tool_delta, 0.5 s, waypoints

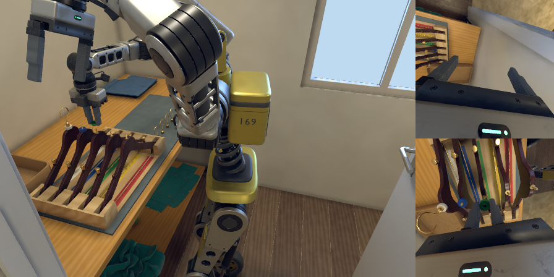R -398 528 895, 0 100 0, 96 0 -29, 22. L -276 208 524, -22 92 -33, -21 -37 -90, 110. Base. Camera 1166, 0 56 83, 100 0 0

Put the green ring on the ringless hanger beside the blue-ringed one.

R500498523500500500479 B500500500
